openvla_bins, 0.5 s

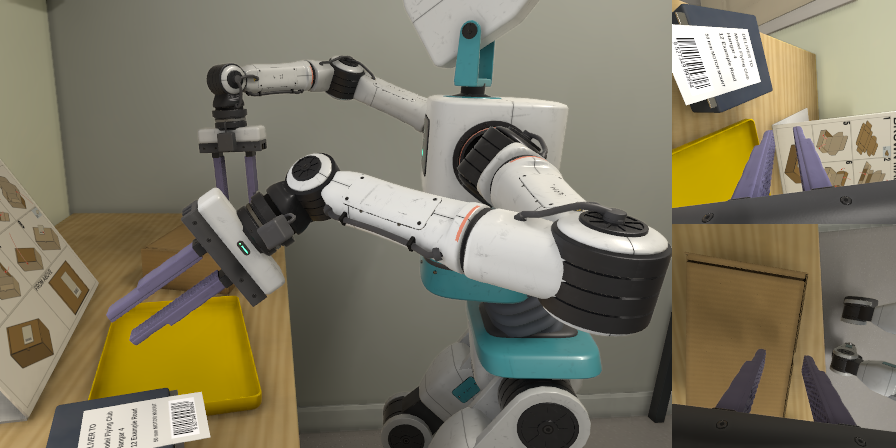R -204 -36 1086, 5 97 26, 99 -1 -15, 49. L -229 108 575, -81 58 -5, -53 -77 -36, 26. Base. Camera 1201, 3 -96 -27

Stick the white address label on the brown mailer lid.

128 128 128 128 128 128 99 128 128 128 127 128 129 51 89 127 138
